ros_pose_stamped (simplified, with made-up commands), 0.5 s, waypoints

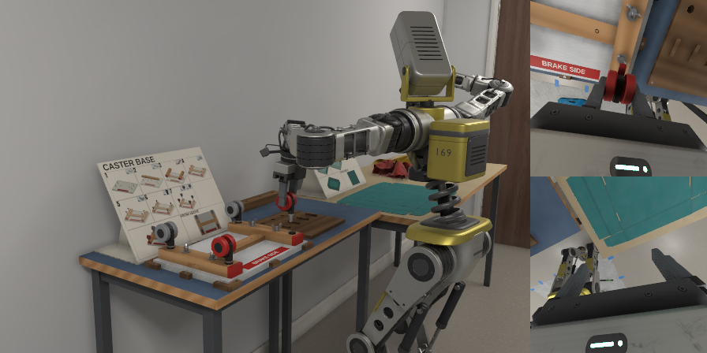R 291 -409 319, 0 0 -100, 0 -100 0, 110. L 282 344 144, 12 2 -99, 20 -98 0, 41. Base. Camera -719 1421 506, 70 -69 -19, -70 -71 0
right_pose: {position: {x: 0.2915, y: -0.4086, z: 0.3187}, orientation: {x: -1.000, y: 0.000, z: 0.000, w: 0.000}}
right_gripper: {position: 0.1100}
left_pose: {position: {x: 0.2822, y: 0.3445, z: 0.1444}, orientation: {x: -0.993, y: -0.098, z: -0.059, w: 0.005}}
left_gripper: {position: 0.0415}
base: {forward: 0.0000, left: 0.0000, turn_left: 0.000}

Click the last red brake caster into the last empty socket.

right_pose: {position: {x: 0.2914, y: -0.4087, z: 0.3188}, orientation: {x: -1.000, y: 0.000, z: 0.000, w: 0.000}}
left_pose: {position: {x: 0.2782, y: 0.3421, z: 0.1156}, orientation: {x: -0.993, y: -0.098, z: -0.060, w: 0.005}}
left_gripper: {position: 0.0315}
